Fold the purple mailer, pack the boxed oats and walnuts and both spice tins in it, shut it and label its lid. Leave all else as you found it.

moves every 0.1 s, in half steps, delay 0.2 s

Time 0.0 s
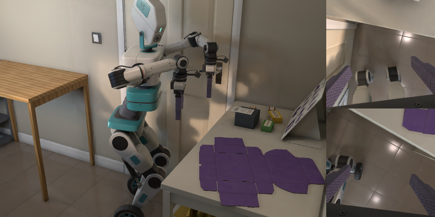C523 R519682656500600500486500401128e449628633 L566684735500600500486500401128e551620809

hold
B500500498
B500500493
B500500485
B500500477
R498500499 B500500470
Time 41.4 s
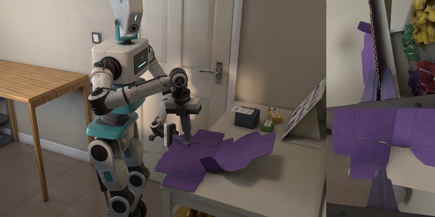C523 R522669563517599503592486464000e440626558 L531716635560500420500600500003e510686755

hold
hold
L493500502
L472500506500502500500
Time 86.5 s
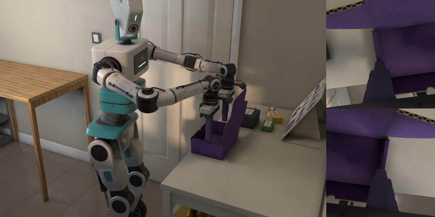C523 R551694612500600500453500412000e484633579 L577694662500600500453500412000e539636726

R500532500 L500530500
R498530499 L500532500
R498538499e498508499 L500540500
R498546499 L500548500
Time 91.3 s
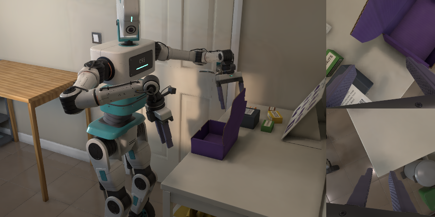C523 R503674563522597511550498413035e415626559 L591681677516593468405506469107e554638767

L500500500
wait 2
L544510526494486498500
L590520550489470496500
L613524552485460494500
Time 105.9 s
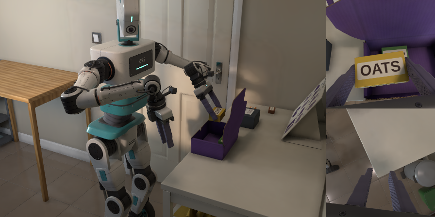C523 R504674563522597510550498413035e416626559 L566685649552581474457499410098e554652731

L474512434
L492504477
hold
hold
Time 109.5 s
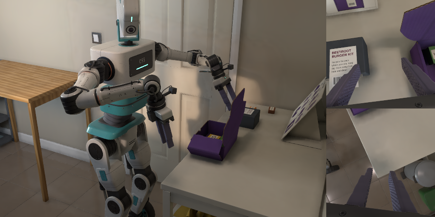C523 R504674563522597511550498413035e415626559 L598685693542586473451496413085e546639782

L563502597503500503500
L564502596503500503500
L561506597505500504500
L562508595505500504500
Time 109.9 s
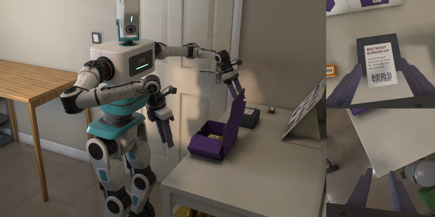C523 R504674563522597510550498413035e415626559 L610685712540588474451496413081e540633791

L563518593505500504500
L562532590507502503500
L555554579507502503500
L547566566507500503500
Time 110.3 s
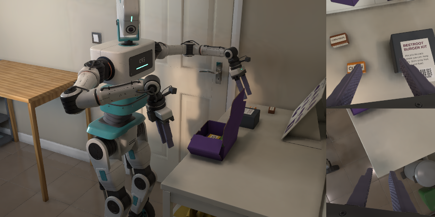C523 R504674563522597510550498413035e415626559 L624688733537590476451497413081e539633792

L526546538
L508516512
hold
hold
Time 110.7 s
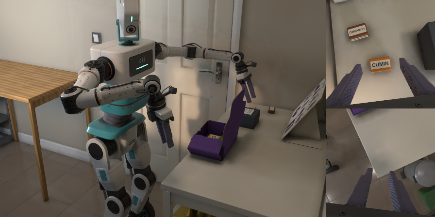C523 R504674563522597510550498413035e415626559 L632698744535591479450499413081e540636790

hold
hold
L508536497
L516570493
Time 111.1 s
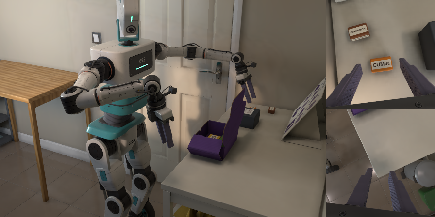C523 R504674563522597510550498413035e415626559 L632698744535591480450500413081e540636790

L514578491
L511560494501500498494
L506532496
hold
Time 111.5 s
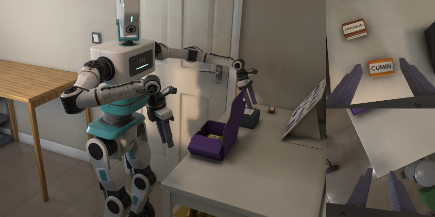C523 R504674563522597510550498413035e415626559 L635712743535591480450500413081e542642785

L500500500
L500500500500500500494
hold
L500500500500500500494
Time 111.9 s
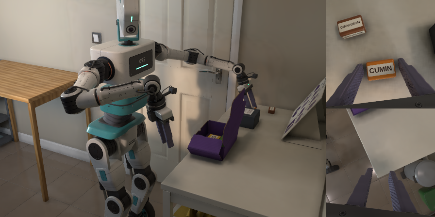C523 R504674563522597510550498413035e415626559 L635714742536591480450500413069e542642785

hold
L500500500500500500494
hold
L500500500500500500494
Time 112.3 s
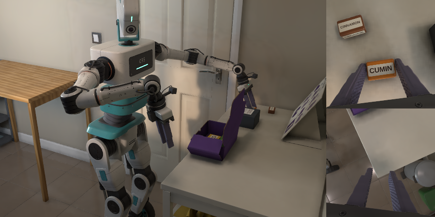C523 R504674563522597510550498413035e415626559 L635714742536591480450500413058e542642785

hold
L500494500500500500494
L501464498e502480507
L496428494
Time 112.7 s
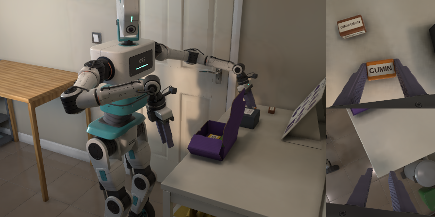C523 R504674563522597510550498413035e415626559 L635714742536591480450500413057e542642785

L482410476499498502500
L464410454
L452418436497498501500
L445430425
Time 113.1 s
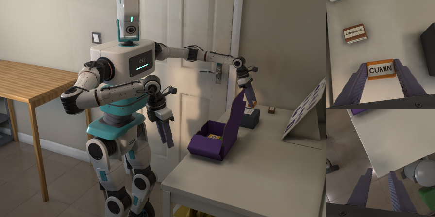C523 R504674563522597510550498413035e416626559 L632699739536591480451500413057e542636788

L440446417
L435460408499500502500
L432474403
L432484403
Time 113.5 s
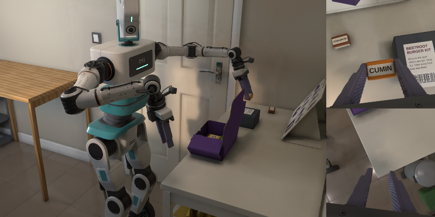C523 R504674563522597510550498413035e416626559 L620685722536591480452499412057e543634787

L433492401e527508457
L433496401500498500500
L433498401
L433502401
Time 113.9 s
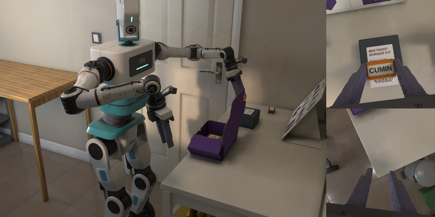C523 R504674563522597510550498413035e416626559 L605681700536591480453499412057e549637778

L434504399
L434506399
L433508401
L435510402
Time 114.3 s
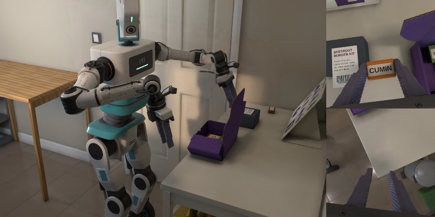C523 R504674563522597510550498413035e416626559 L590682678536591480453499412057e555642760

L435512402e509510405
L436514400
L436514400
L435516402
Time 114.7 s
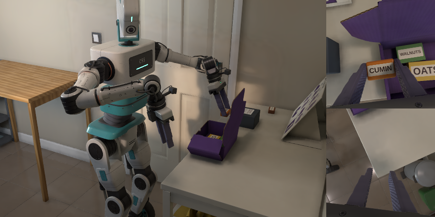C523 R504674563522597510550498413035e416626559 L574685654536591481453500412057e557645738

L435518402
L439518408
L462510442
L488504482
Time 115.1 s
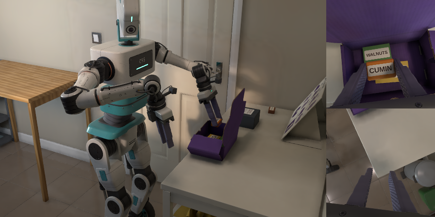C523 R504674563522597510550498413035e416626559 L562688635536591481453500412057e553647716

hold
L501500503500500500500
hold
L499502502502500501506
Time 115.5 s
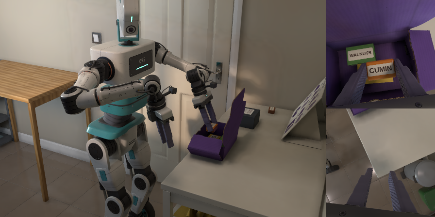C523 R504674563522597510550498413035e416626559 L559689630536591480453499412057e552648714

L499520513e504504512
L500540523500498500500e503518527
L499550530e500524532
L498550527500498500500
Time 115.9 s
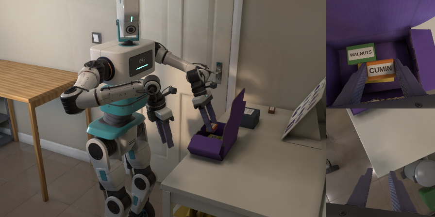C523 R504674563522597510550498413035e415626559 L559692632536591481453500412057e552649716

L497546518500498500500
L500540506500498500540
L500524500500500500540
L500508500500500500538
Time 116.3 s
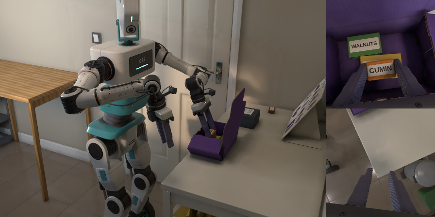C523 R504674563522597510550498413035e415626559 L558702637536591481455500411067e551654721

hold
hold
hold
L500502500
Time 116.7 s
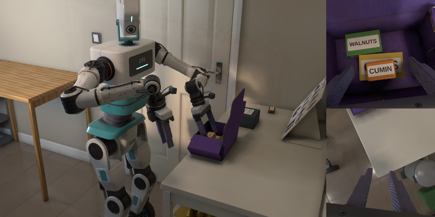C523 R504674563522597510550498413035e415626559 L558704636536591481455500411116e551655721

L503512499
L505524498
L505528498
L503526497500500500496
L503516499
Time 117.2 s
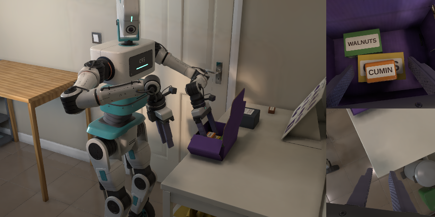C523 R504674563522597510550498413035e415626559 L559709636536591482455500411116e550656722

L500506500
L500500500500500500496
hold
L500500500500500500496
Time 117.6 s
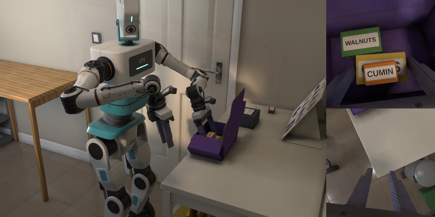C523 R504674563522597510550498413035e415626559 L559711636536591482455500411108e550657722

hold
L500500500500500500496
hold
L500500500500500500496
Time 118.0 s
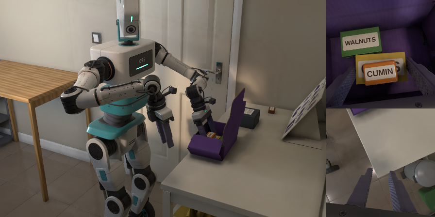C523 R504674563522597510550498413035e415626559 L559711636536591482455500411102e550657722

hold
L500500500500500500496
L501500503
L504496512
L507494522500500500506
L510498525
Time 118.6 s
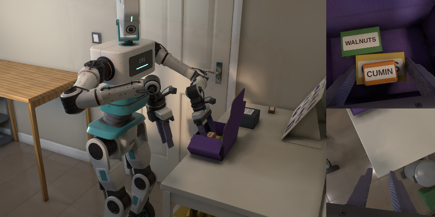C523 R504674563522597510550498413035e415626559 L560710638536591481455500411100e550657723

L511504526500500500512
L507502516
hold
L500500500
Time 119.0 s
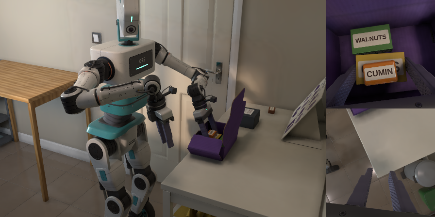C523 R504674563522597510550498413035e415626559 L562711642536591481455500411100e551657728

hold
hold
R502500501502502501536 L500494500
R512504509506508502500 L500458500e511476494
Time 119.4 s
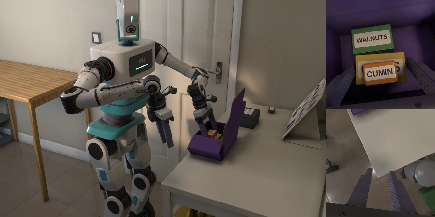C523 R504674563522597510550498413035e415626559 L562711642536591481455500411112e551657728

R525510523513516505539 L501420503502500501496
R548522542526530510500 L513412516505500508500
R569530559538542513500 L524426531510500519500
R584532567544548515500 L541448548515500527500
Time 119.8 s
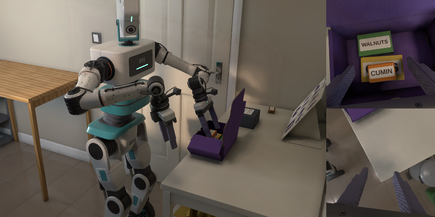C523 R509677568520596519537510408074e423627559 L562697643534592483455500411112e554651727

R585532569545552515500 L550470560517500534496
R584534571545552515500 L552496572520500538500e512472524
R584534571545552515500e557532520 L547514572518500537496e513466522
R585534569545552515500e550534521 L530514544510500523500e508474514
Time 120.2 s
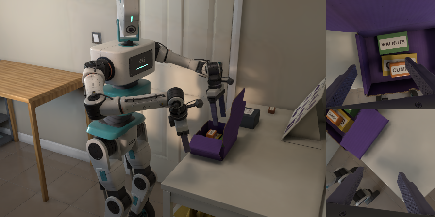C523 R530685585521586546493548413074e440634562 L574690658507600497455500411100e557643731

R579530563542550512500e539536522 L511504515504500506496
R546518537525532508500
R515504510 L499498497501500498496
R502498501
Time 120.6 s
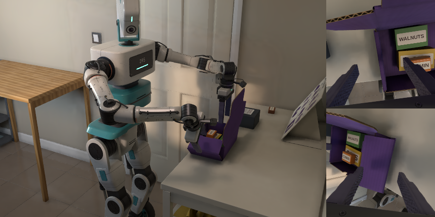C523 R543690596529576559466565432074e449641566 L576692662500600500454500411096e558640733

L500500500500498500496
hold
L500500500500500500496
hold
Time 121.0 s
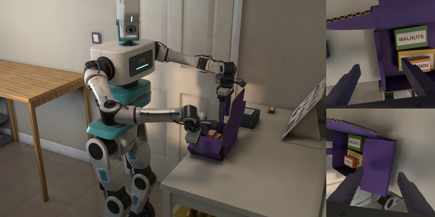C523 R543690596529576558466565432074e449641566 L576691662500600500455500411084e558640733

L500502500500500500496
hold
R497500501 L499502502500500500496
hold
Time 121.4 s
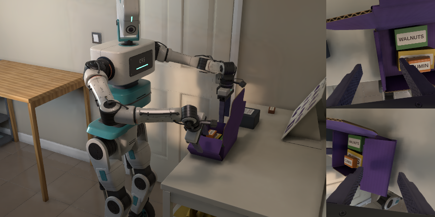C523 R543690596529576558466565432074e449641566 L576692662500600500455500411080e558640733

L500500500500500500496
hold
L500500500500500500496
hold
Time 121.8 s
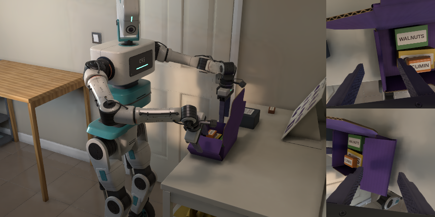C523 R543690596530576558466565432074e448641566 L576692662500600500455500411072e558640733

L500500500500500500496
L500502500500500500460
L500514500500500500460
R502502501 L500532500500500500480
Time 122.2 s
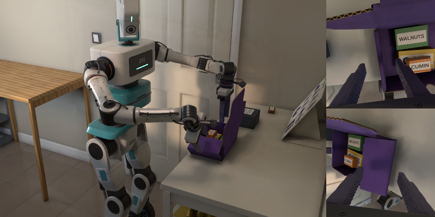C523 R543690596529576558466565432074e448641566 L576692662500600500455500411043e558640733

R505510508 L500544500
R508524518 L500546500
R510530523 L500546500
R513530522 L500546500500500500477
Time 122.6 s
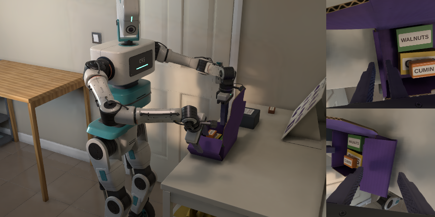C523 R544693599529576558466565432074e449642567 L576701662500600500455500411023e557644734

R513530522 L500532500
R512530524500500500484 L500518500
R512522520494500504500
R511508515484500507482
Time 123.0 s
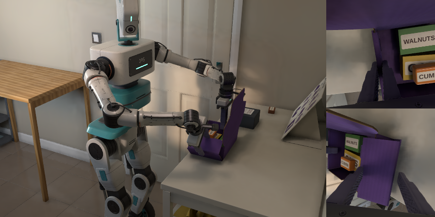C523 R546699603529576558466565432074e452645569 L576705662500600500455500411009e557646734

R511500515479500511500
R509500514475500514500
R509500514473500515500
R509500514473500515500
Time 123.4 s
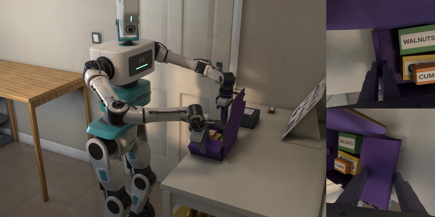C523 R548700607523586546461552424056e458641571 L576705662500600500455500411009e557646734

R511502515473500513500
R511502515473500513500
R509504514473500513500e547466529
R509504514473500513500e549466534
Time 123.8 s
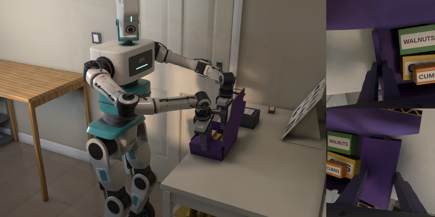C523 R550700610514595527457530415056e468636576 L576705662500600500455500411009e557646734

R509504514473500515500e548476542
R509506514473500515497
R507518509479500511500
R504532501487500506500
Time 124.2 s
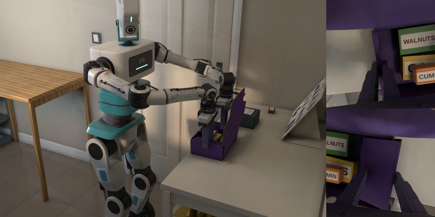C523 R551701614502600504455505411056e479630585 L576705662500600500455500411009e557646734

R498542495495500502481
R495542490
R499532497
R501516498500500500481
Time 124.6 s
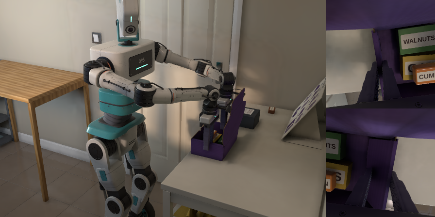C523 R551708613500600500455500411037e481632588 L576705662500600500455500411009e557646734

R500504494
R502502501503498499490
R500502496503500499490
R500502496502500501494
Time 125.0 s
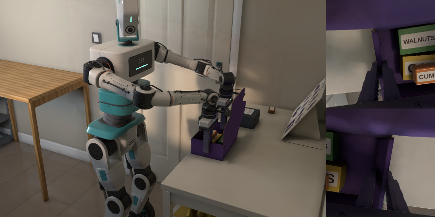C523 R550709610500600499455499411010e480633587 L576705662500600500455500411009e557646734

R499502497500500500495
R499502497
hold
hold
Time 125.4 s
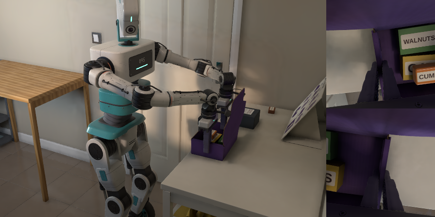C523 R549709610500600500455500411009e479633586 L576705662500600500455500411009e557646734

hold
R501508498
R501512498
R501518498
R501524498
R501530498
R501534498
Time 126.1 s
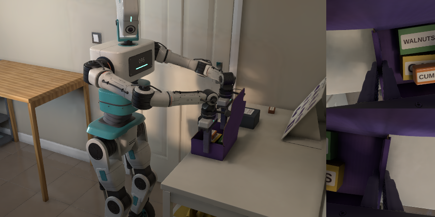C523 R549709610500600500455500411009e479633586 L576705662500600500455500411009e557646733

R501528498
R501524498502500501510 L499518497500500500510
R501522498 L498514499
L498512499498500499511
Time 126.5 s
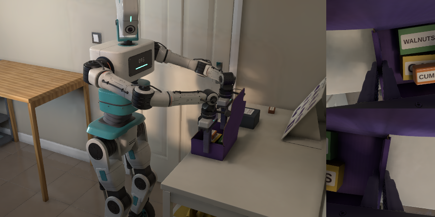C523 R549709610500600500455500411009e479634586 L576705662500600501455501411009e557646733

L498508499
R501494498 L502486501
R498460499 L500450500
R501430498e499458491 L500426500497500501514
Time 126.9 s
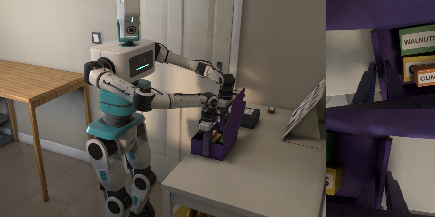C523 R550712610500600500455500411019e479635586 L576705662500600500455500411020e557646734

R501414498 L497438501488500508500
R499418502497500501491 L495462502475500514513
R502450505489500506500 L494482504470500516500
R505484508481500510490 L494488504468500516513
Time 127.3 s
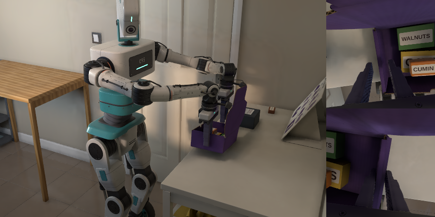C523 R549695609499600499455499411022e479626585 L576692662495599490455489411047e558643739

R505500508477500510490 L492490503468500516500
R503504508479500509494 L492490503471500514500
R501520503487500506493 L495494502483500511500
R502532501497500501493 L498498499494500504500
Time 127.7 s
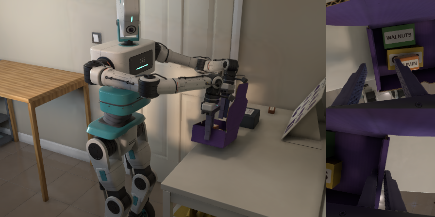C523 R550694611491598483456481413014e486623595 L574690663484593467458464417060e556647751

R499532497
R498524499 L500502500
R498524499
R500524500497498501495
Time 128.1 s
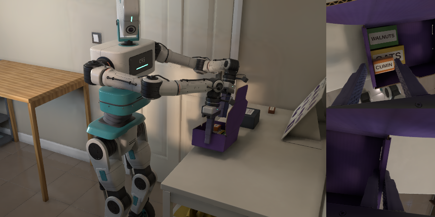C523 R550699611491598482455480413009e487626595 L574689663483592465458461418060e555648752

R499518497
hold
R497508497492500503500
hold
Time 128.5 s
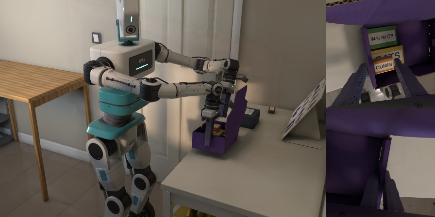C523 R550702611493599485456483412009e486628594 L574689663483592465458461418060e555648752

hold
hold
L500500500
hold
L500498500
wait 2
